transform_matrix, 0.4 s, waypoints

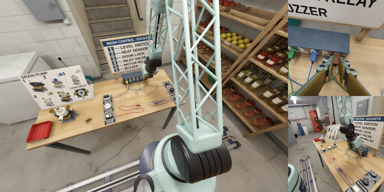R 736 -46 64, 49 0 -87, -1 -100 0, 17. Camera 50 188 745, 56 -18 -81, -30 -95 0
matrix: 0.872 -0.006 0.490 0.736 -0.008 -1.000 0.001 -0.046 0.490 -0.005 -0.872 0.064; gripper: 0.017

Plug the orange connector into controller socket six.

matrix: 0.866 -0.006 0.501 0.737 -0.006 -1.000 -0.001 -0.046 0.501 -0.002 -0.866 0.064; gripper: 0.032
